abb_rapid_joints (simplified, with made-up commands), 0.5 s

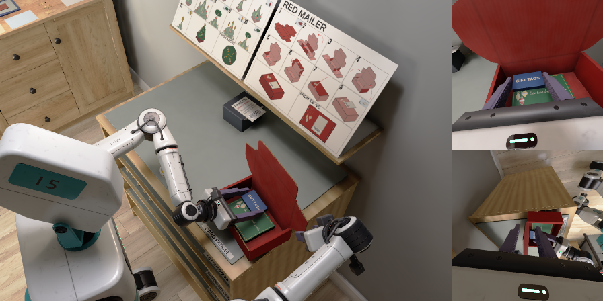R joints 113 27 -108 41 -42 91 -69, 614 -193 182, 4 50 -87, -100 10 1, 42. L joints 96 15 -109 113 -153 90 111, 568 32 50, 89 5 -45, 5 -100 0, 83. Torso joints 210. Base. Camera 188 -565 1190, 27 57 -78, 90 -44 -1
T_ROB_R: MoveAbsJ [113.4,27.1,-108.4,40.8,-42.3,91.3,-68.9], v10, fine, tool0;
T_ROB_R: g_MoveTo 41.9;
T_ROB_L: MoveAbsJ [96.4,15.2,-109.2,113.1,-152.5,90.2,111.0], v10, fine, tool0;
T_ROB_L: g_MoveTo 83.3;
Set_torso [210.1];
Set_base [0.0,0.0,0.0];

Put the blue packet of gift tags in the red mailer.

T_ROB_R: MoveAbsJ [113.5,27.1,-108.4,40.9,-42.3,91.3,-68.9], v10, fine, tool0;
T_ROB_L: MoveAbsJ [96.5,15.2,-109.2,113.2,-152.5,90.3,111.0], v10, fine, tool0;
T_ROB_L: g_MoveTo 93.2;
Set_base [-0.1,0.1,0.0];
